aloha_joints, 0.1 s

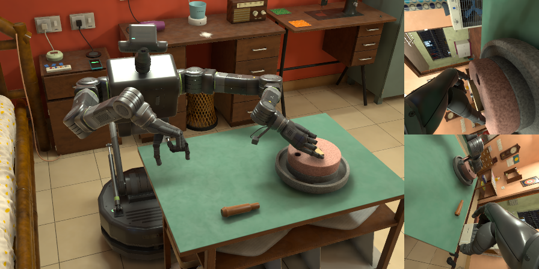R joints 117 9 -53 52 -92 81 126, 700 3 208, 40 6 -91, 1 100 7, 50, tips 15 2 124, 15 91 125, 6 43 74, -10 40 66, -21 39 60. L joints 114 63 -86 95 28 -89 11, 630 527 111, -5 84 -53, -100 -7 -1, 69, tips 15 10 124, 15 -103 124, 6 -43 74, -10 -40 66, -21 -39 60. Torso joints 92. Base. Camera 1771 -213 1015, -80 23 -55, 26 96 2
[1.991, 1.095, -1.492, 1.654, 0.495, -1.545, 0.193, 0.72, 0.015, 0.010, 0.124, 0.015, -0.103, 0.124, 0.006, -0.043, 0.074, -0.010, -0.040, 0.066, -0.021, -0.039, 0.060, 2.036, 0.164, -0.923, 0.909, -1.605, 1.414, 2.206, 0.52, 0.015, 0.002, 0.124, 0.015, 0.091, 0.125, 0.006, 0.043, 0.074, -0.010, 0.040, 0.066, -0.021, 0.039, 0.060, 0.092, 0.000, 0.000, 0.000]

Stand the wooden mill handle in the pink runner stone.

[2.065, 1.073, -1.523, 1.650, 0.529, -1.577, 0.177, 0.72, 0.015, 0.010, 0.124, 0.015, -0.104, 0.124, 0.007, -0.044, 0.073, -0.010, -0.040, 0.066, -0.021, -0.039, 0.059, 2.041, 0.164, -0.922, 0.909, -1.604, 1.416, 2.208, 0.52, 0.015, 0.003, 0.125, 0.015, 0.091, 0.125, 0.006, 0.043, 0.074, -0.010, 0.040, 0.065, -0.021, 0.039, 0.060, 0.090, 0.000, 0.000, 0.000]
